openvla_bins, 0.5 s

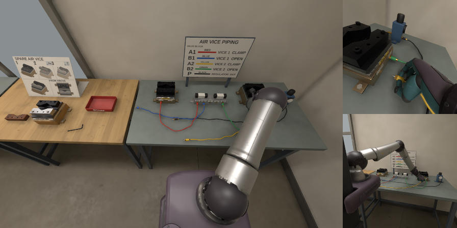R 598 -26 1005, 2 22 97, 100 3 -2, 1, tips 18 35 105, 19 57 107, 6 45 63, -10 43 56, -22 42 51. Base. Head 2 54. Camera 821, 0 -59 -81

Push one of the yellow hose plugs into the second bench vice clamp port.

128 126 130 125 128 128 0 127 120 133 126 135 133 128 129 127 128 129 128 128 128 128 128 128 128 128 128
